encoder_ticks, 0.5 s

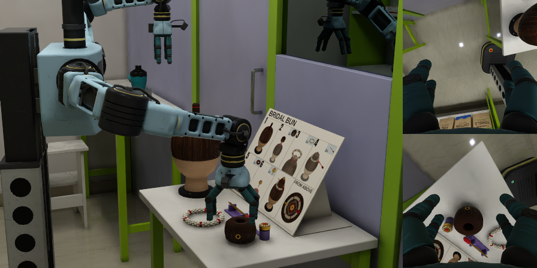R joints 86 72 -102 105 85 -75 -124, 442 -353 104, 0 0 -100, -92 39 0, 90, tips 19 -53 131, 19 53 131, -19 53 131, -19 -53 131. L joints 23 125 -3 113 -51 97 -73, 328 394 410, 0 0 -100, 0 -100 0, 112, tips 19 66 131, 19 -66 131, -19 -66 131, -19 66 131. Torso joints 652. Base. Camera 178 -1694 665, 13 96 -25, 99 -14 0
3021,2872,892,3237,3011,1198,635,90,19,-53,131,19,53,131,-19,53,131,-19,-53,131,2313,3472,2014,3332,1470,3153,1217,112,19,66,131,19,-66,131,-19,-66,131,-19,66,131,652,0,0,2048

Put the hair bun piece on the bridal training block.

3005,2780,907,3204,3006,1194,922,90,19,-53,131,19,53,131,-19,53,131,-19,-53,131,2314,3472,2014,3332,1470,3153,1217,112,19,66,131,19,-66,131,-19,-66,131,-19,66,131,652,0,0,2048
